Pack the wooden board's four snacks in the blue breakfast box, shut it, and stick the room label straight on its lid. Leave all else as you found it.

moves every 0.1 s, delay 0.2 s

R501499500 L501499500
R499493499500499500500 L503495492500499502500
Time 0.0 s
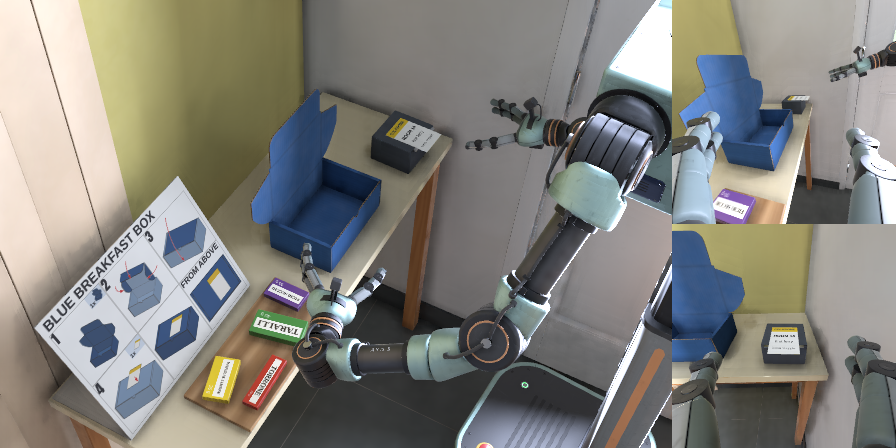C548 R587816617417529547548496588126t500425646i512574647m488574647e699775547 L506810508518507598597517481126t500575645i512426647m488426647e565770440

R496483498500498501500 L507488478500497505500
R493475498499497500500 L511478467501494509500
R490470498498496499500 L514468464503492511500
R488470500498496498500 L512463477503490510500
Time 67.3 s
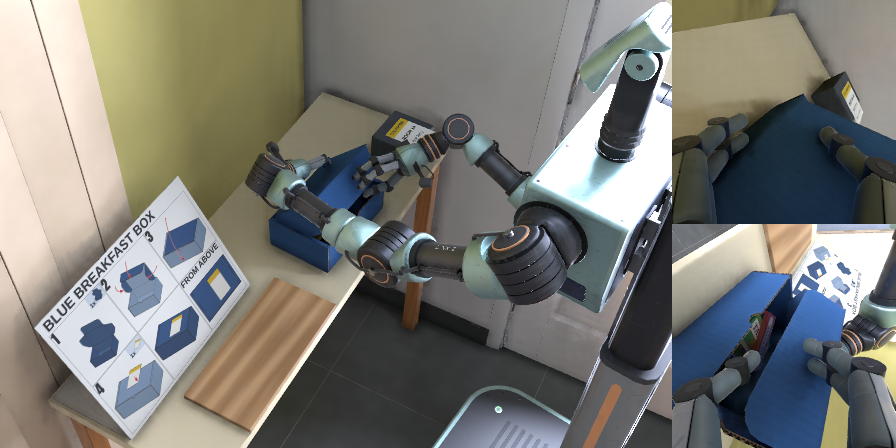C548 R518828578416541465470410469050t500464645i512529647m488534645e629826550 L488834593534564568579440516075t500547645i512455646m488455647e528795502

R502505500491500484500t500504501m500497501 L504502496501503502500m500504500
R503507500492501486500m500495501 L504502496502504503500
R505509499493501488500m500494501 L505502495502505505500
R507510497494500490500m500494501 L505503495503506506500
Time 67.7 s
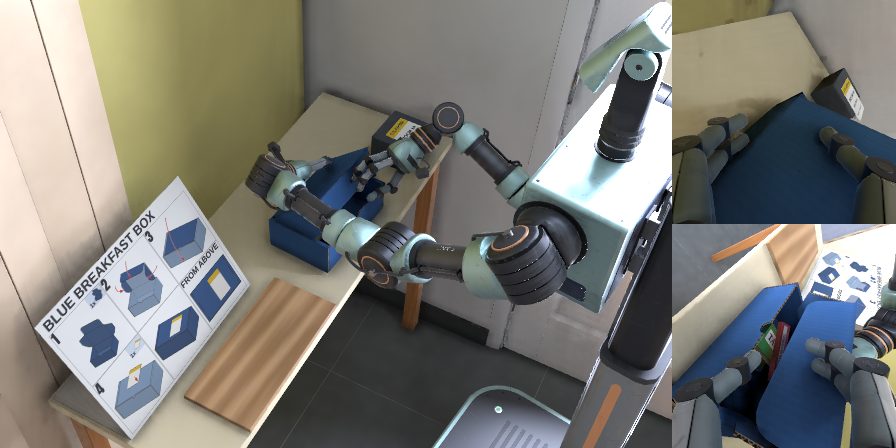C548 R519830578426553458450416480048t500468645i512530646m488536645e622825555 L488834593535564568581443512075t500547645i512455646m488455646e528795501

R508511497m500495501 L506503494503508507500
R507511497499501497500 L505504494503508507500
R506510497 L505504494503507507500m500503501
R506509497 L505504494503507507500
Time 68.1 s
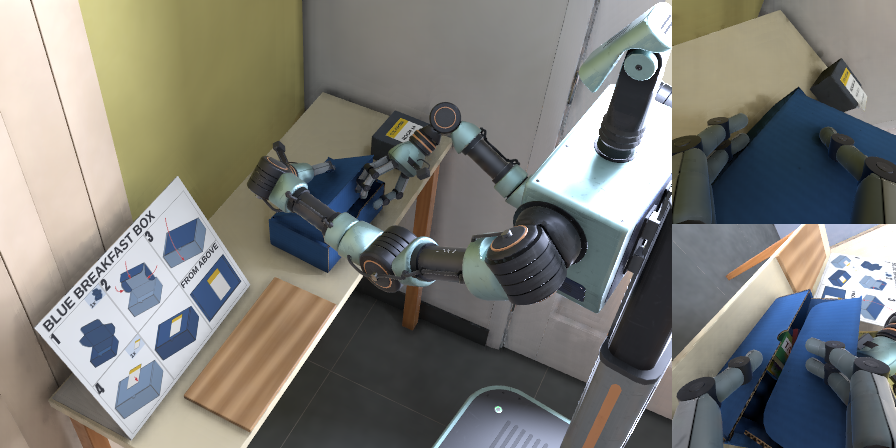C548 R522835576432558455442420485044t500469646i512530646m488530646e622824557 L489835592535564568587450503074t500546645i512455646m488455646e530797500

L504504495
R501501500m500501501
Rm500502501
Rm500503501 L502503497500501500500
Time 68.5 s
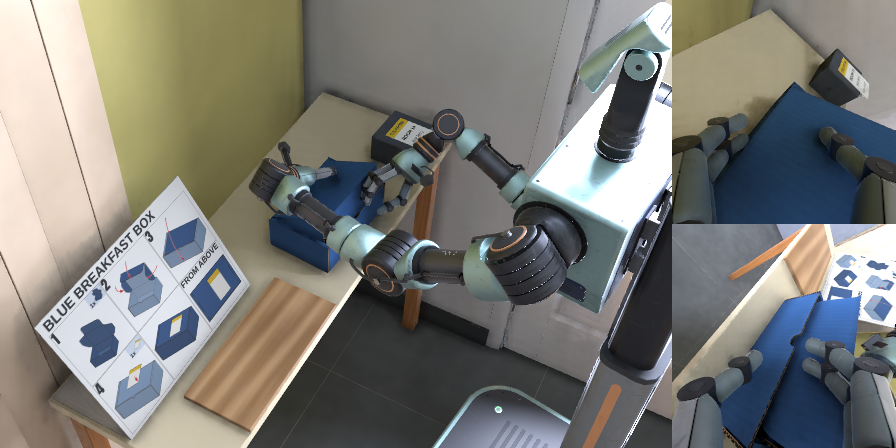C548 R524838575433559455441421486043t500469646i512530646m488527646e625825555 L490835591535564568590457495075t500546645i512455646m488455647e531799500

Rm500504501 Lt500501501
Rm500505500
Rt500501500m500501500 L503503497500501501500
R502499499t500504499i500497499m500498499 L504504496501504504500m500503500
R505498498t500508498i500494499m500495499 L505506494503507507500
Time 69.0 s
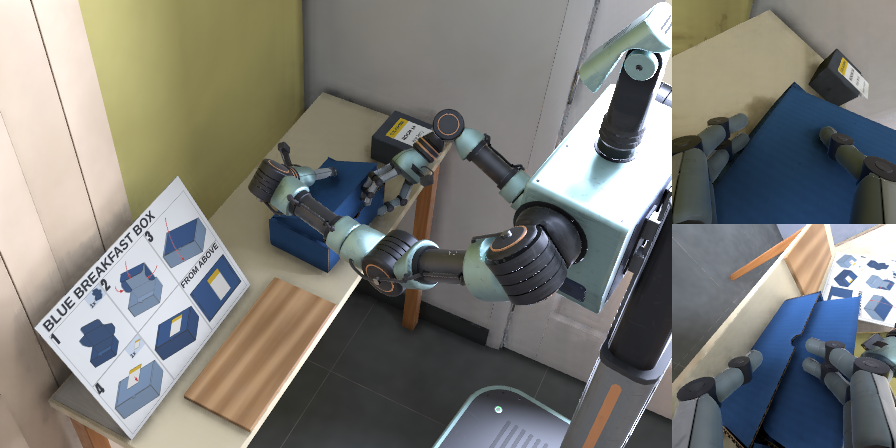C548 R524838575433559455441421486043t500469646i512530646m488527646e625825555 L490835591535564569590457494075t500547646i512455646m488455647e530799500

R514493498t500512497i500491499m500493499 L505506493504510510500
R524489500500501500500t500499501i500500501m500506502 L504506492505511511500t500500499
R532488505500504500500 L504505492505511512500m500501499
R534488512501509501500t500493502m500506501 L503505493505511512500
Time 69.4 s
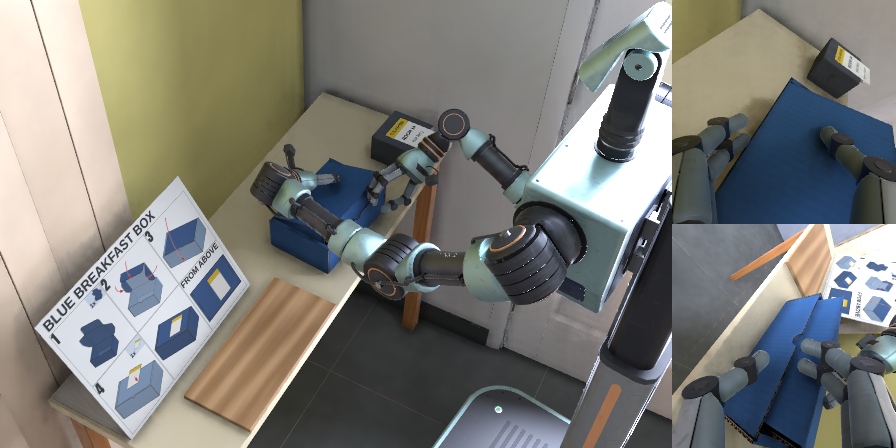C548 R529837575432559455440421486028t500478644i512524646m488521645e627826554 L491837590535564568593467483075t500547646i512455646m488456647e532800499

R531490520502513501500 L503505493506511512500
R525493526502516501500 L502506493506510511500m500499500
R520495527502517501500 L501506494505510510500t500499500m500498500
R520495528502517501500 L500505494504509509500
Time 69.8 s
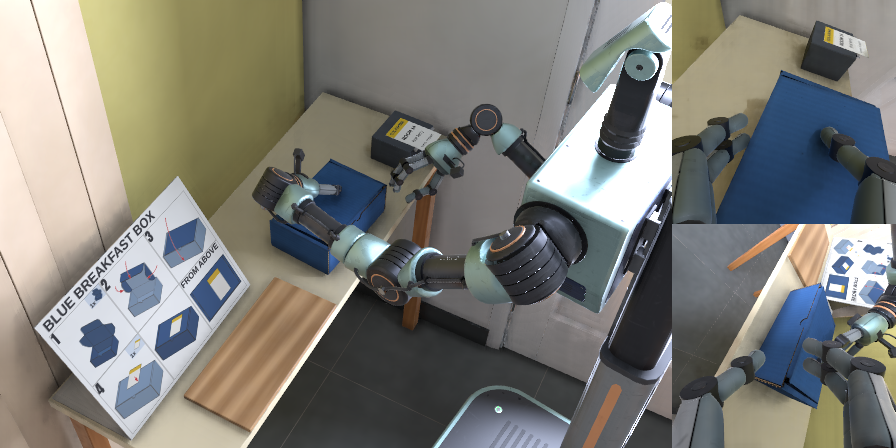C548 R542832582426559467440421493039t500471646i512528647m488528647e643828558 L492838587535564568593485466075t500547645i512455646m488456646e533803497

R520495528503517501500 L499505494502505506500
R519495527503517501500 L499505494
R516496524503516501500 L498497495
R513496519502513501500 L497486496
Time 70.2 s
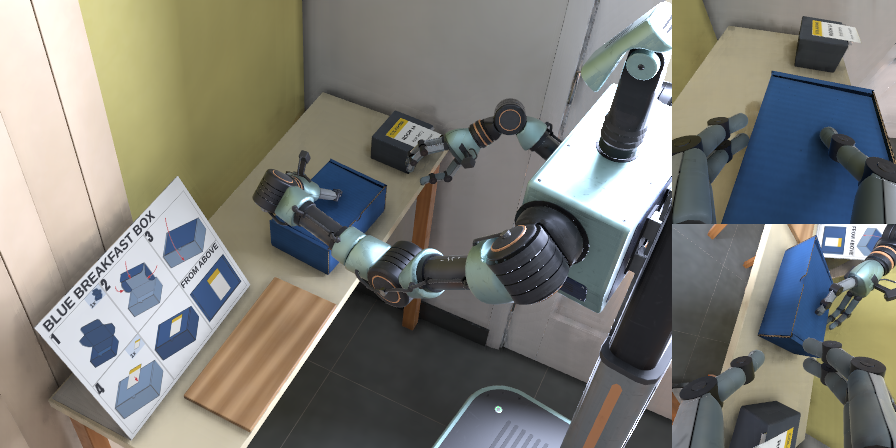C548 R550830595420559489440420506039t500471646i512528647m488528647e660826565 L493838587536563569590495457075t500547645i512455646m488455646e533803496

R508497511 L498472498
R504498503501503500500 L500464499
L502466499
L502472498
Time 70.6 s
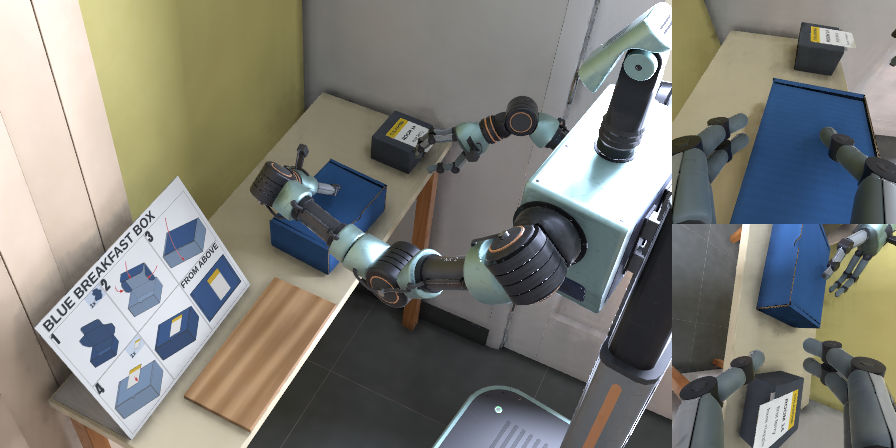C548 R555829602419558502443419513039t500471646i512528647m488528647e671822571 L492831586535564568590496457074t500546645i512455646m488455646e533803496

R500499499 L501484498
hold
L501499499
hold
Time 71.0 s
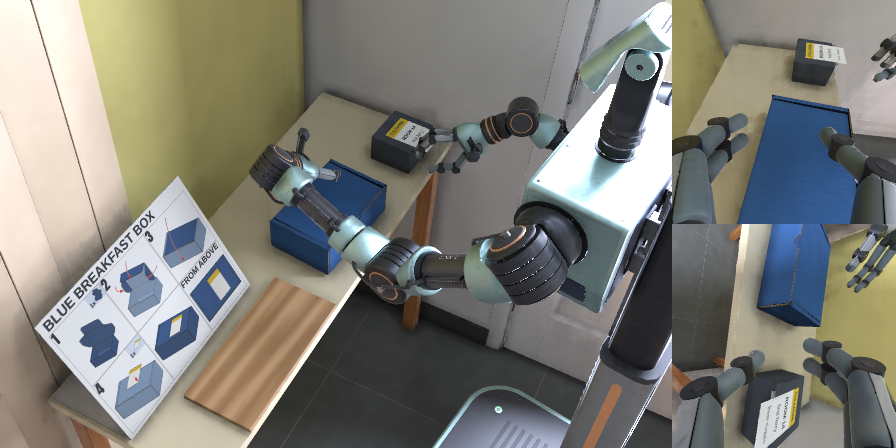C548 R555829602419558503443419513039t500471646i512528647m488528647e671822570 L492822586535564568590496457074t500546645i512455646m488455646e532802497

hold
B499506497
B498515491
B496527484
B494537479
